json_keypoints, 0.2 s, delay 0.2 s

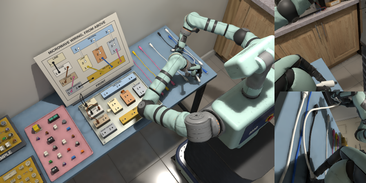R 576 -84 18, 34 36 -87, -72 69 0, 2, tips 10 27 105, 14 45 106, 5 37 55. L 336 -43 45, -42 0 -91, -1 100 0, 1, tips 13 -30 104, 13 -49 105, 6 -38 52. Base. Camera -118 599 1289, 42 -23 -88, -58 -81 -6
{"right": {"points": [534.8, -127.3, 122.1, 583.5, -91.6, 17.9, 568.0, -76.7, 18.0], "thumb": [10.4, 27.1, 105.0], "index": [13.7, 45.4, 106.0], "middle": [5.5, 36.9, 55.2]}, "left": {"points": [387.1, -43.0, 153.5, 336.4, -32.8, 44.7, 336.5, -53.6, 44.7], "thumb": [13.0, -29.8, 104.3], "index": [13.2, -48.7, 105.2], "middle": [5.8, -37.8, 52.3]}, "base": [0.0, 0.0, 0.000]}

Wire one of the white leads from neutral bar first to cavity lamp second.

{"right": {"points": [533.6, -127.6, 135.5, 581.8, -91.3, 31.2, 567.4, -77.5, 31.3], "thumb": [13.4, 35.0, 103.0], "index": [15.5, 37.5, 104.0], "middle": [5.5, 37.2, 55.2]}, "left": {"points": [386.4, -43.0, 153.8, 335.8, -33.2, 45.0, 335.9, -53.2, 45.0], "thumb": [14.0, -40.8, 100.9], "index": [15.1, -37.8, 101.4], "middle": [5.7, -37.8, 52.3]}}
